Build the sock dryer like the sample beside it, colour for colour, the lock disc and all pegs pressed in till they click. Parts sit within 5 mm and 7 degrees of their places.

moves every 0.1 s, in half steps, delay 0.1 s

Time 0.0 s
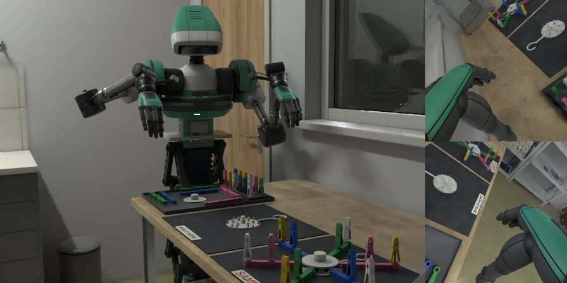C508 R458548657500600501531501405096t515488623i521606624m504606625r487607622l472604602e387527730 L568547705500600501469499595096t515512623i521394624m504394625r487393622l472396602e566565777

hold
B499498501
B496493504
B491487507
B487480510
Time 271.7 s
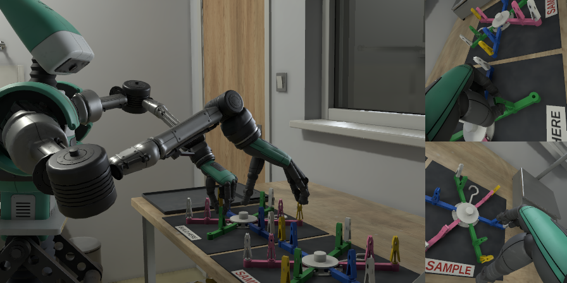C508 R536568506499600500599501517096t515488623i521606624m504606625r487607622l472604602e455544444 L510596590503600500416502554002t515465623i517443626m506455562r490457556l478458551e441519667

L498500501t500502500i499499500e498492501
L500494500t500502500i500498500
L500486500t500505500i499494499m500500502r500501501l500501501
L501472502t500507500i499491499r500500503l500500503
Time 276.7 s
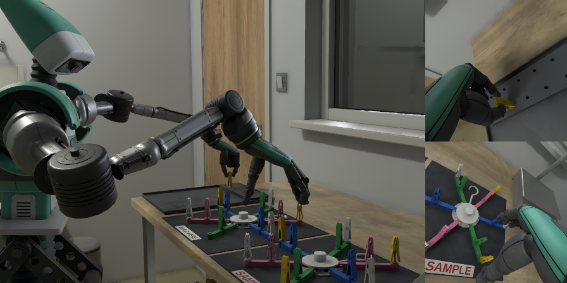C508 R536568506499600500599501517096t515488623i521606624m504606625r487607622l472604602e455543444 L519596723500600500410500457004t515467625i515440626m507456574r490460566l478461560e423527678

Lt500497499i500503499
Lt501493497i501507497m500500499r500500499l501500499
Lt501489496i502511496m500500497r500500497l501500497
Lt501488496i502512496
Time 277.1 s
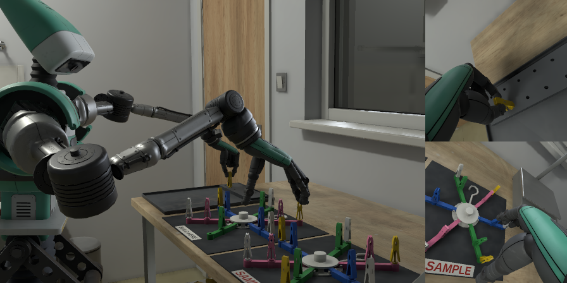C508 R536568506499600500599501517096t515488623i521606624m504606625r487607622l472604602e455543444 L519596723500600500410500457001t515465624i516442626m507456573r490460565l479461559e423527678

Lm500500497r500500497l501500497
Lm500500497r500500497l501500497
Lm500500497
Lm500500497r500500497l500500498
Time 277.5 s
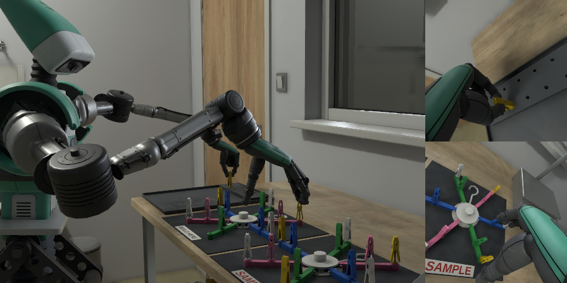C508 R536568506499600500599501517096t515488623i521606624m504606625r487607622l472604602e455543444 L519596723500600500410500457000t515465624i516443626m507456569r490460561l479461555e423527678

hold
L500496500t502481493i503519492m500500497r500499498l500499498
L500492500t504471487i506528486m500500497
L500476500t504470486i506529485r500499498
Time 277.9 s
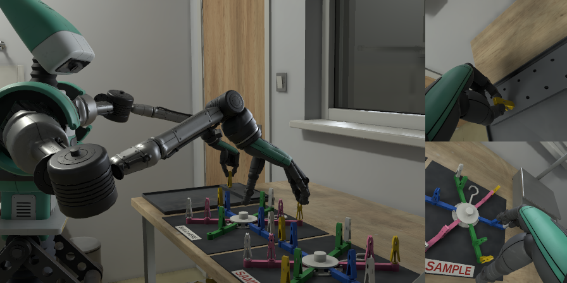C508 R536568506499600500599501517096t515488623i521606624m504606625r487607622l472604602e455543444 L519596723500600500410500457000t515464624i516443625m507456566r490459559l479460553e423527678

L497454499m500499498l500499499
L498432496i506529485r499499498e487474504
L497414495l500499499e484464503
L498412477500506500500
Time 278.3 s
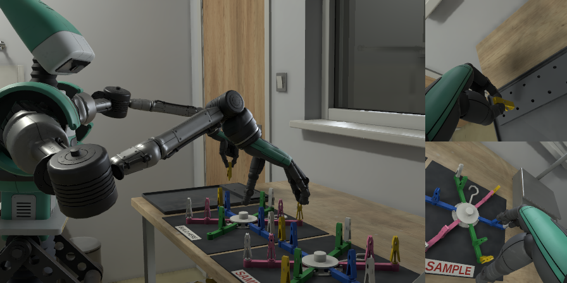C508 R536568506499600500599501517096t515488623i521606624m504606625r487607622l472604602e455544444 L519582722500600500410500457000t515463624i516443625m507455563r490458556l478459551e420522679

L494426456500510500500
L490452429500514500500
L489476403498520501500
L487492386497524499500
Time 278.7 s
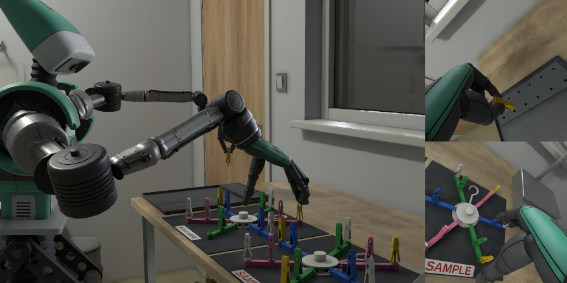C508 R536568506499600500599501517096t515488623i521606624m504606625r487607622l472604602e455543444 L517571708500600500406500467000t515463624i516443625m507455563r490458556l478459551e411519682

L484498381499524498500
L485498378500524500500e473502504
L485500378498526501500e483496502
L485502378498526501500
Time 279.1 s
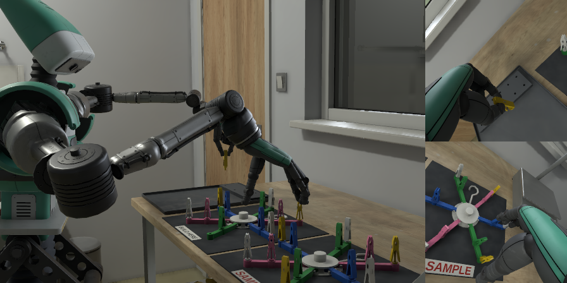C508 R536568506499600500599501517096t515488623i521606624m504606625r487607622l472604602e455543444 L514570682501600501401501484000t515463624i516443625m507455563r490458556l478459551e405520683

L484504376498524501500
L485502378498524501500
L485500378500526500500
L485500378500526500500
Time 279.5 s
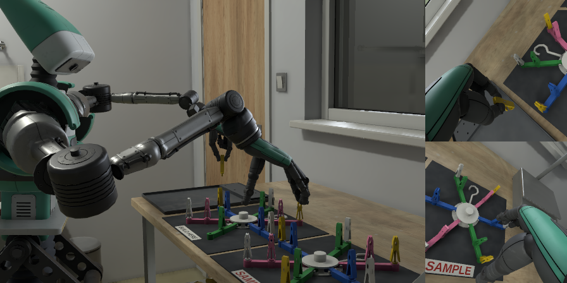C508 R536568506499600500599501517096t515488623i521606624m504606625r487607622l472604602e455543444 L511571655501600501400501503000t515463624i516443625m507455563r490458556l478459551e405520683

L485500378498524501500e526484494
L485500378497524499500e531474490
L486500380499524498500e537476489
L484502381500524500500e546480484
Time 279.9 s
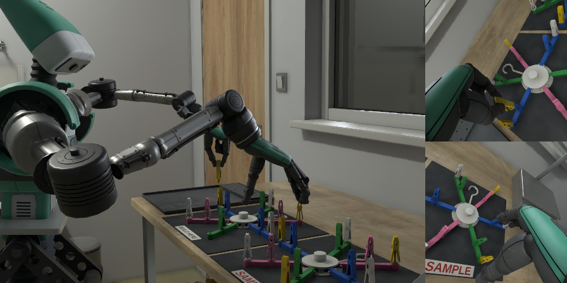C508 R536569506499600500599501517096t515488623i521606624m504606625r487607622l472604602e455544444 L507571629502600501402502521000t515463624i516443625m507455563r490458556l478459551e412516681

L486496380500526500500e552472479
L484502381498526501500e557476475
L486498380498524501500e562474468
L485502383500524500500e566476461
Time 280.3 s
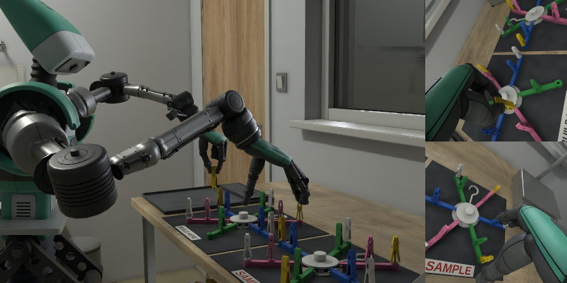C508 R536568506499600500599501517096t515488623i521606624m504606625r487607622l472604602e455543444 L504571602502600500408501539000t515463624i516443625m507455563r490458556l478459551e425510675

L485506387499522498500e565476455
L487520404499518498500
L490540429499514498500
L495558458500510500500
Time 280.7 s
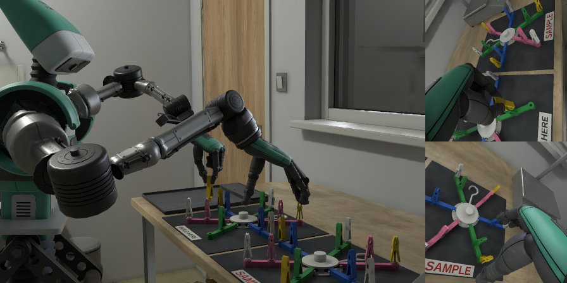C508 R536568506499600500599501517096t515488623i521606624m504606625r487607622l472604602e455543444 L502576581503600500414502552000t515463624i516443625m507455563r490458556l478459551e438507666

L498570483
L501564497
L500546500497500499500
L498526501e503510501
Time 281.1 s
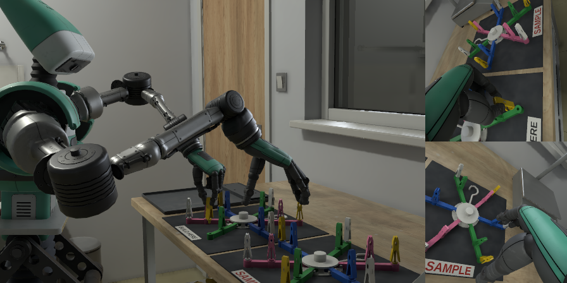C508 R536568506499600500599501517096t515488623i521606624m504606625r487607622l472604602e455543444 L502589579502600500416502554000t515463624i516443625m507455563r490458556l478459551e443513664

L498510501
hold
hold
hold
L501500502499502498500
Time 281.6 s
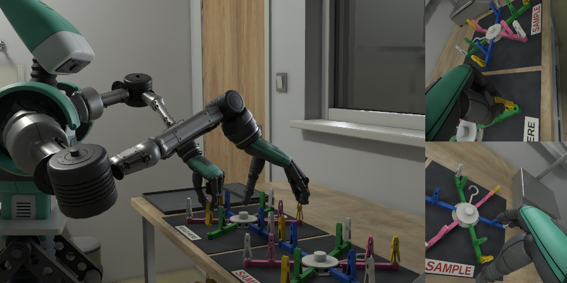C508 R536568506499600500599501517096t515488623i521606624m504606625r487607622l472604602e455544444 L502590579502600500416502553000t515463624i516443625m507455563r490458556l478459551e443513664

L501504502500504496500
L498510501t505471487m500500499r500499499
L498514501499500498500
L500514500
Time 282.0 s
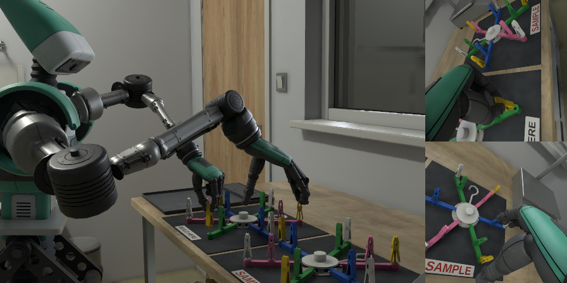C508 R536568506499600500599501517096t515488623i521606624m504606625r487607622l472604602e455544444 L502591579505600499417504555000t515463624i516443625m507455563r490458556l478459551e443514664

L500514500
L500514500
L500512500
hold
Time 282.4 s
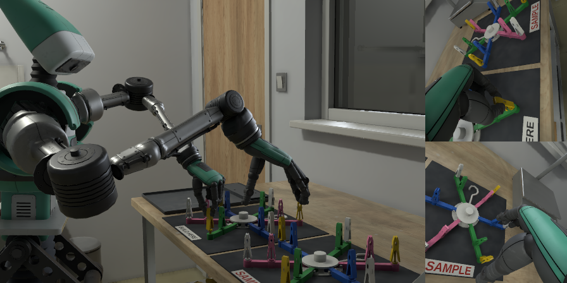C508 R536568506499600500599501517096t515488623i521606624m504606625r487607622l472604602e455543444 L502594579505600499416505555000t515463624i516443625m507455563r490457556l478459551e443517664

hold
hold
L501500502
L501494502
L503498501
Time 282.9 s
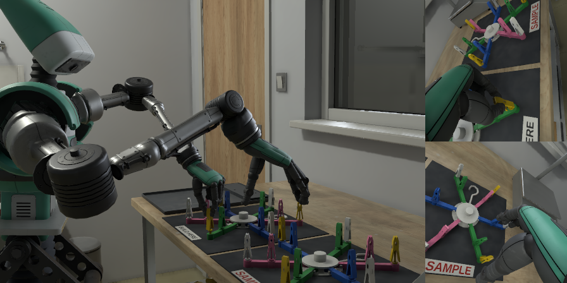C508 R536568506499600500599501517096t515488623i521606624m504606625r487607622l472604602e455544444 L502594579505600499416505555000t515463624i516443625m507455563r490457556l478459551e443516664

L502506499
L500512500
L500516500
L501514502
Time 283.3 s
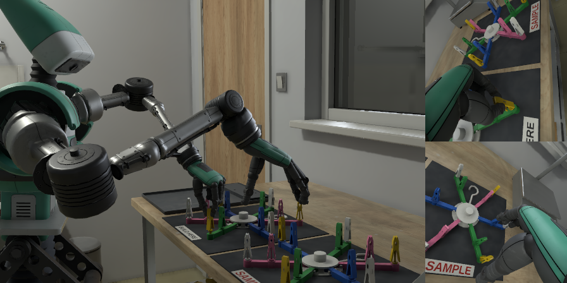C508 R536568506499600500599501517096t515488623i521606624m504606625r487607622l472604602e455544444 L502595579505600499417505555000t515463624i516443625m507455563r490457556l478459551e443517664

hold
hold
L499506503
L499502503
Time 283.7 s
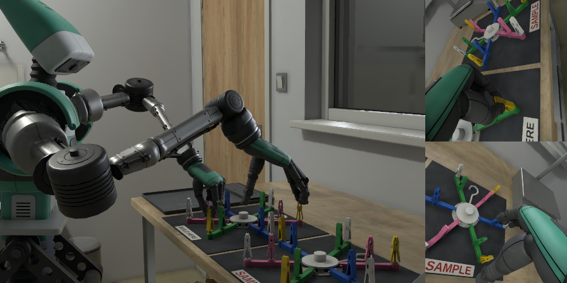C508 R536568506499600500599501517096t515488623i521606624m504606625r487607622l472604602e455544444 L502595579505600499417505555000t515463624i516443625m507455563r490457556l478459551e444517664

L501496502
L501494502
L500494500
L500496500
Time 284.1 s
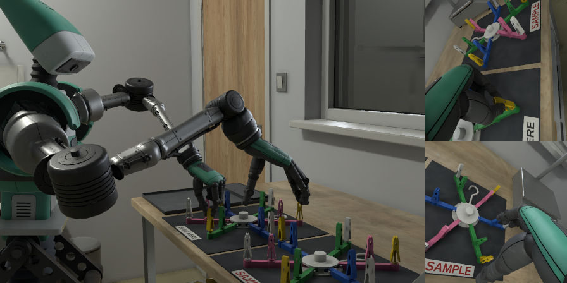C508 R536568506499600500599501517096t515488623i521606624m504606625r487607622l472604602e455544444 L502594579505600499416504555000t515463624i516443625m507455563r490457556l478459551e443517664

hold
L500498500
L500500500
L500506500e503496496
L500514500
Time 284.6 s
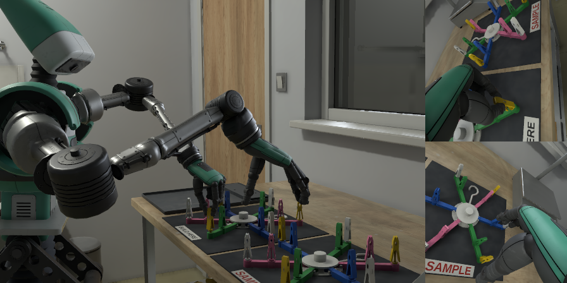C508 R536568506499600500599501517096t515488623i521606624m504606625r487607622l472604602e455543444 L502595579505600499416504555000t515463624i516443625m507455563r490457556l478459551e443516664

L500518500
L498526501
L499528503
L500526504
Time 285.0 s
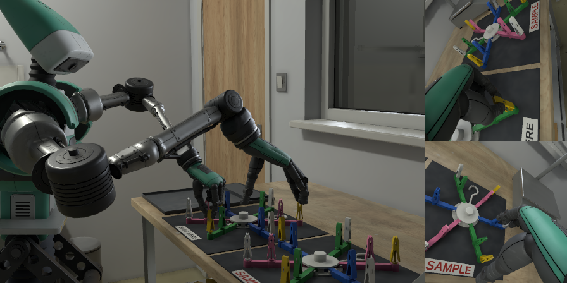C508 R536568506499600500599501517096t515488623i521606624m504606625r487607622l472604602e455543444 L502596578506600499417506555000t515463624i516443625m507455563r490457556l478459551e444517664

hold
hold
hold
L498528505
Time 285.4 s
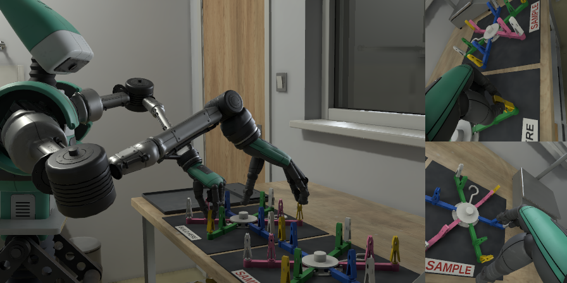C508 R536568506499600500599501517096t515488623i521606624m504606625r487607622l472604602e455543444 L502596578506600499417506555000t515462623i516442626m507455563r490457556l478459551e444517664

L498530505
L498528505
hold
hold
L498522505t502485495i503516494
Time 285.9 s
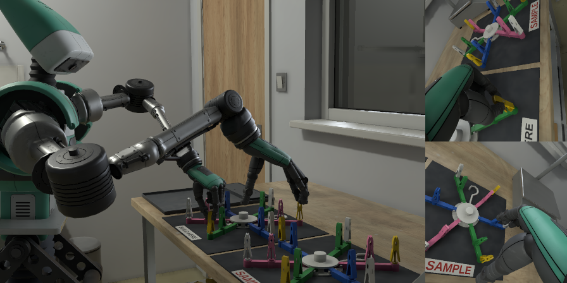C508 R536568506499600500599501517096t515488623i521606624m504606625r487607622l472604602e455543444 L502597578506600499417506555000t515462623i516442626m507455563r490457556l478459551e444518664

L498518505t501500500i500501500
L500512504t500501500i500499500
L501504502t500502500i500499500
L500490500t500501499i500499499
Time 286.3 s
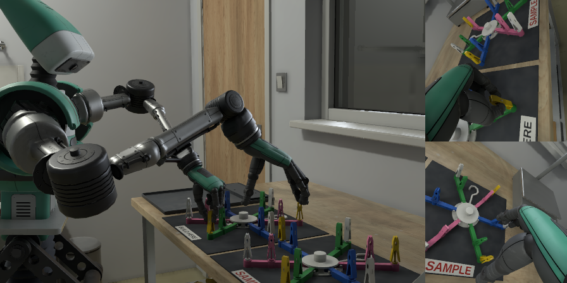C508 R536568506499600500599501517096t515488623i521606624m504606625r487607622l472604602e455543444 L502598579505600499416505555002t515464624i516440626m507455563r490457556l478459551e444519664

L497488499t500502500i500498500
L497488499t500508500i499493499m500501504r500500503l500500502
L500484500i499494500r500501503l500501503
L500470500501500502500t500505501m500501508r500502507l501502506
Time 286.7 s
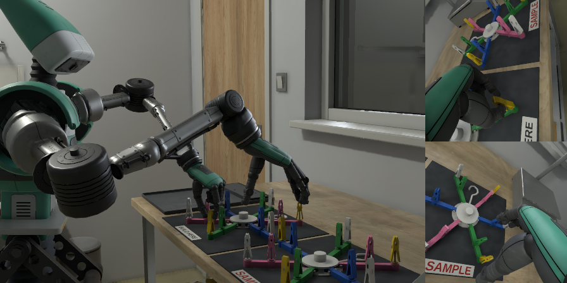C508 R536568506499600500599501517096t515488623i521606624m504606625r487607622l472604602e455543444 L502595579505600499416505555011t515471624i515434625m507456566r490458558l478459553e444517664

L497452499500500504500t500502501m499500505r500500504e492466497
L490428498501500506500m499499504r500500504l500500503e483450502
L480412496501500506500m500500502r500500502l500500502
L473412495m500500502r500500502l500500502
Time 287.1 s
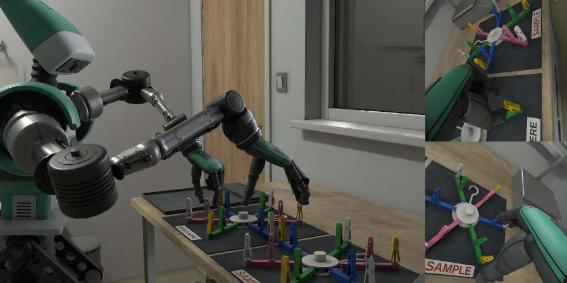C508 R536568506499600500599501517096t515488623i521606624m504606625r487607622l472604602e455543444 L500580578501600499416502555014t515473624i515433626m506456571r490459563l478460558e440508665

L471424496502502504500m500500502r500500502
L479444497m500500502
L485464496501500502500m500500502r500501501
L492482497r500501501
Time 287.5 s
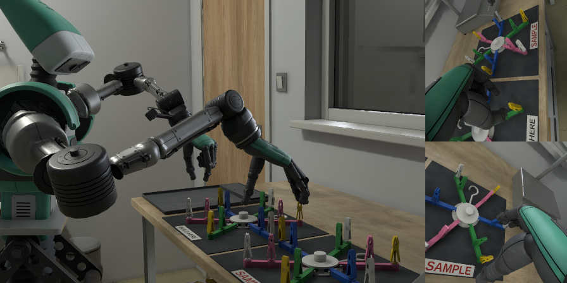C508 R536568506499600500599501517096t515488623i521606624m504606625r487607622l472604602e455543444 L495568578500600500417500555014t515473625i515433626m506456573r490459565l478461559e437504666

hold
hold
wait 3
L500502500
hold
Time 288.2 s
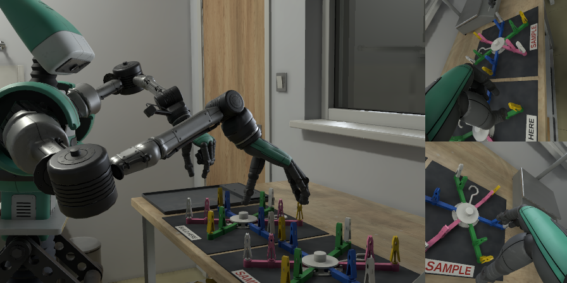C508 R536568506499600500599501517096t515488623i521606624m504606625r487607622l472604602e455543444 L495567577500600500416500555014t515473625i515433626m506456574r490460566l478461559e436503666

hold
hold
B502499497
B509494488
B519488476
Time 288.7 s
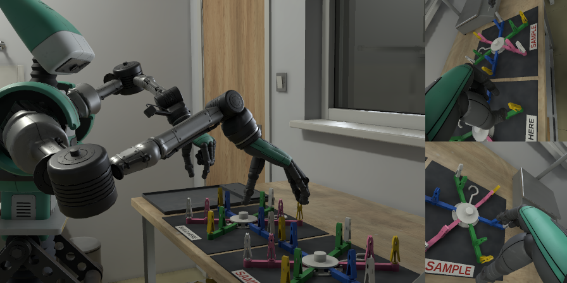C508 R536568506499600500599501517096t515488623i521606624m504606625r487607622l472604602e455543443 L495567577500600500417500555014t515473625i515433626m506456574r490460566l478461559e437503666

L509502496 B526483467
B528482464
B525483467
B519488476
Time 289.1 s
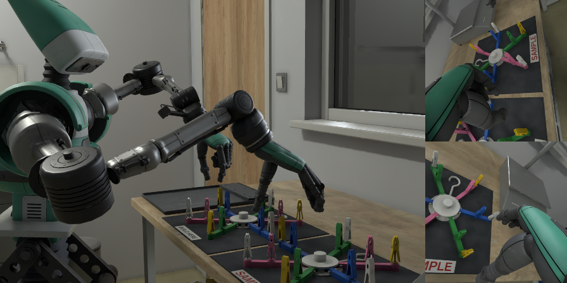C508 R544569486499600500600501506096t515488623i521606624m504606625r487607622l472604602e455544431 L510568561499600500423499563014t515473625i515433626m506456574r490460566l478461559e462503654

B509494488
hold
hold
hold
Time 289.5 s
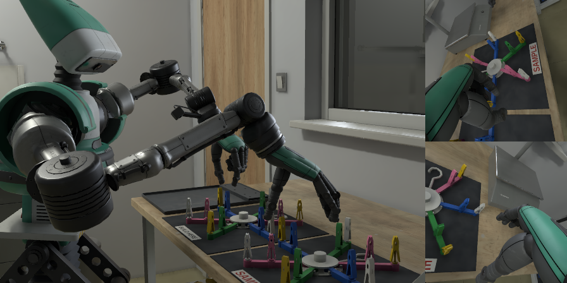C508 R544568479499600500600501503096t515488623i521606624m504606625r487607622l472604602e455543429 L513567556500600500425500566014t515473625i515433626m506456574r490460566l478461559e467503651

hold
hold
hold
hold
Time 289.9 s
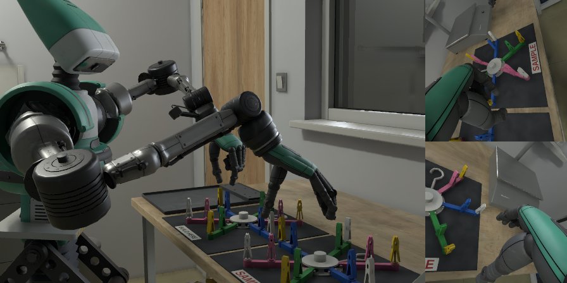C508 R544568480499600500600501503096t515488623i521606624m504606625r487607622l472604602e455544429 L513567556500600500425500566014t515473625i515433626m506456574r490460566l478461559e467503651

hold
L507502510500490500500
L520506519500476500500
L537510535500458500500
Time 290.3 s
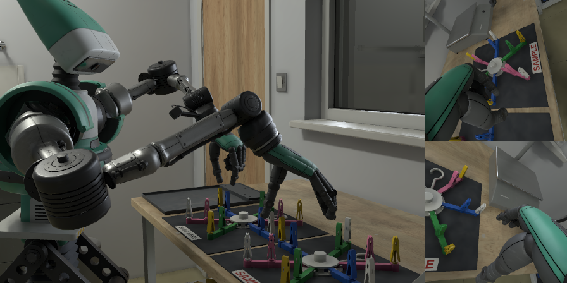C508 R544568480499600500600501503096t515488623i521606624m504606625r487607622l472604602e455543429 L514568557500600500421500562014t515473625i515433626m506456574r490460566l478461559e467504652

L550514549500442500500
L559516558500430500500e508496489
L565518564502424499500e515494481
L567518565502422499500e519496480
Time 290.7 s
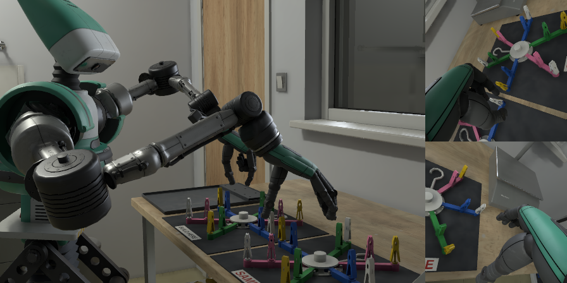C508 R544568480499600500600501503096t515488623i521606624m504606625r487607622l472604602e455544429 L526571568499600499402499521014t515473625i515433626m506456574r490460566l478461559e468504650

L567518565502422499500e524498473
L567520565502420499500e530502465
L567520565502420499500e534504459
L567520565502420499500e536510456
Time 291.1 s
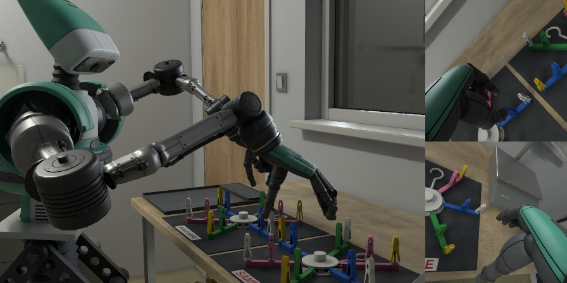C508 R544568480499600500600501503096t515488623i521606624m504606625r487607622l472604602e455544429 L538574581500600500405499470014t515473625i515433626m506456574r490460566l478461559e472504645

L567518565502420499500e537516453
L567518565502422499500e537520449
L565520566500422500500
L563518561500426500500
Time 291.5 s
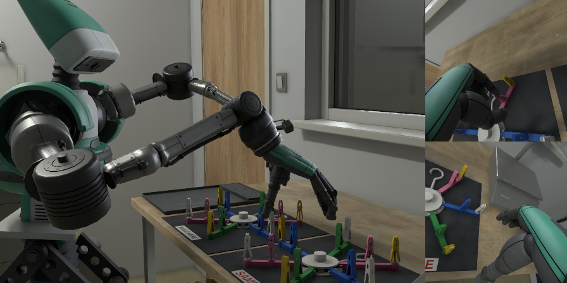C508 R544568480499600500600501503096t515488623i521606624m504606625r487607622l472604602e455543429 L555579597500600500444500417014t515473625i515433626m506456574r490460566l478461559e482509632

L555516553502436499500
L541512538502452499500
L525506524500468500500
L511502513
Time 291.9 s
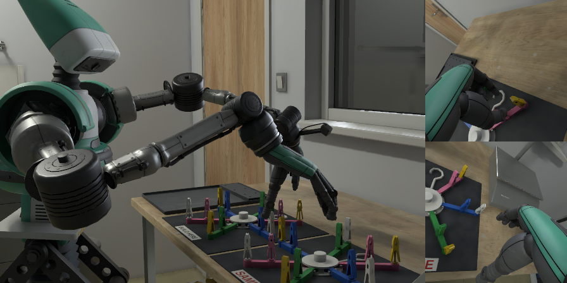C508 R545568480499600500600501503096t515488623i521606624m504606625r487607622l472604602e455543429 L566583607499600500484500401014t515473625i515433626m506456574r490460566l478461559e488516621

L503500505502496499500
hold
hold
hold
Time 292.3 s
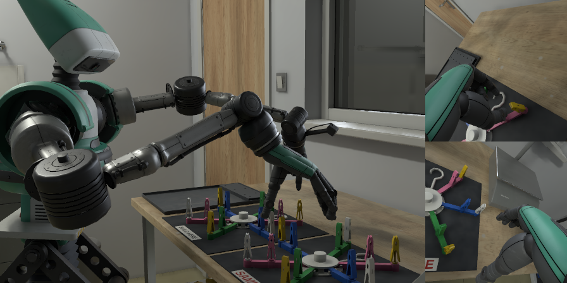C508 R544568480499600500600501503096t515488623i521606624m504606625r487607622l472604602e455543429 L566583608500600500488500401014t515473625i515433626m506456574r490460566l478461559e488517621

hold
L502498499
hold
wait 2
L502508499
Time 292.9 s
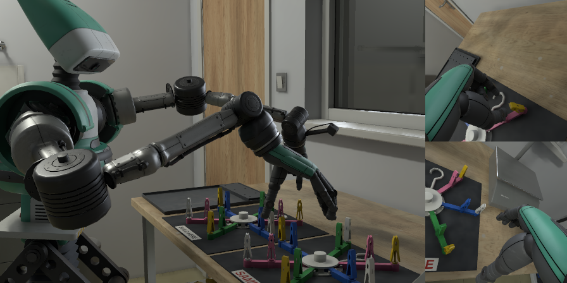C508 R544568480499600500600501503096t515488623i521606624m504606625r487607622l472604602e455543429 L567582608500600500488500401014t515473625i515433626m506456574r490460566l478461559e489517620

L504520498499500498500
L505532496
L505540496500498500500
L504540498e504516485
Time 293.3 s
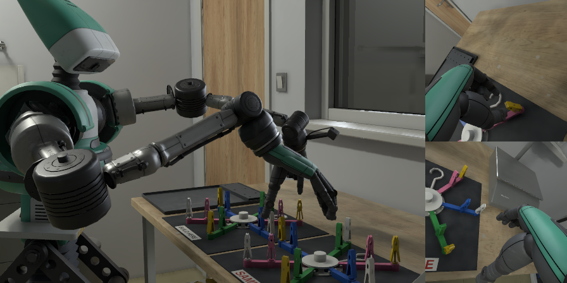C508 R544568480499600500600501503096t515488623i521606624m504606625r487607622l472604602e455543429 L567588608500600500488500401014t515473625i515433626m506456574r490460566l478461559e490521619

L502534499
L500522500
L498514501
hold
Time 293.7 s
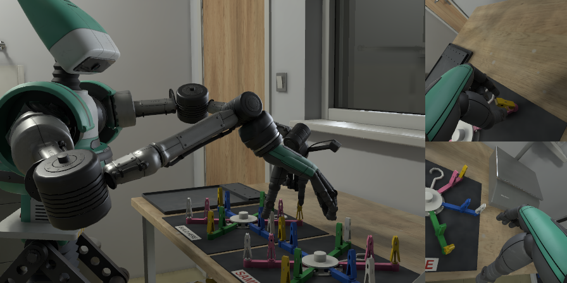C508 R544568480499600500600501503096t515488623i521606624m504606625r487607622l472604602e455543429 L568594607500600500488500401014t515473625i515433626m506456574r490460566l478461559e490523617

hold
hold
L500500500t500495500i500506500
hold
Lt500495500i501506500
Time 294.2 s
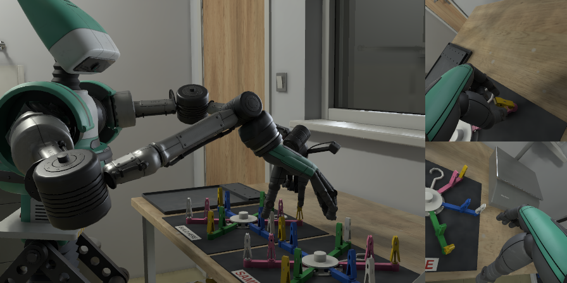C508 R544568480499600500600501503096t515488623i521606624m504606625r487607622l472604602e455543429 L568595607500600500488500401010t515471625i515436626m506456574r490460566l478461559e490523617

Lt500495500i501506500
Lt500495500i501506500
Lt500495500i501506500
Lt500497499i500505499
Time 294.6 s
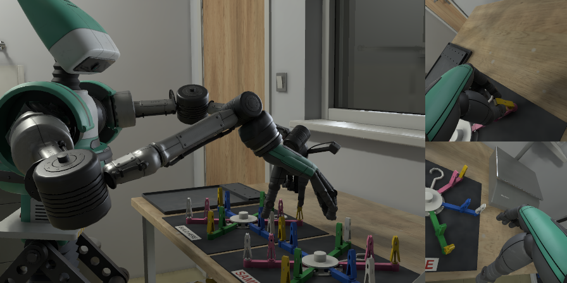C508 R544568480499600500600501503096t515488623i521606624m504606625r487607622l472604602e455543429 L568595607500600500488500401002t515466625i516441626m506456574r490460566l478461559e490523617

Lt501491497i502511496m500500498r500500498l501500499
Lt502484494i503516493m500500497r500500497l501500497
Lt502482493i503517493m500500497r500500497
Lt501481493i502518493m500500497r500500497l501500498
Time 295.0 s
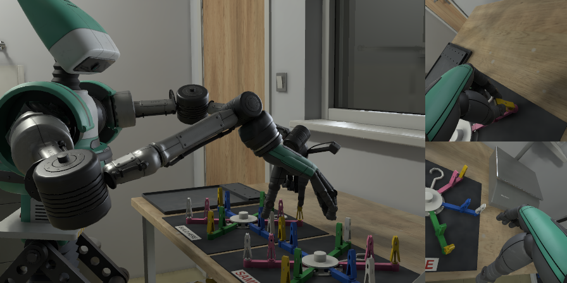C508 R544568480499600500600501503096t515488623i521606624m504606625r487607622l472604602e455543429 L568595607500600500488500401000t515465624i517443626m506456572r490460564l479460557e490523617

Lt501482494m500500497r500500497l500500498
Lm500500497r500500497l500500498
Lt502482494m500500497r500500497l500500498
hold
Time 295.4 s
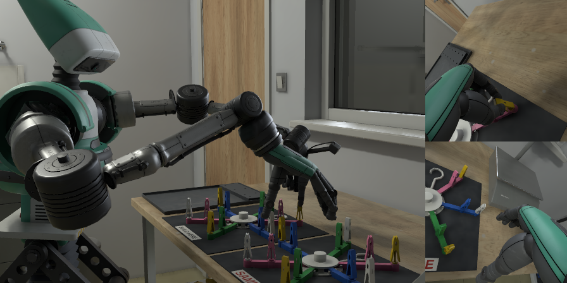C508 R544568480499600500600501503096t515488623i521606624m504606625r487607622l472604602e455543429 L568595607500600500488500401000t515465624i516443626m506456569r490460561l479460555e490523617

L499498503m500500497r500499497l500499498
L500496504500496500500
L501496506500494500500m500500497l500499498
L501498506500494500500
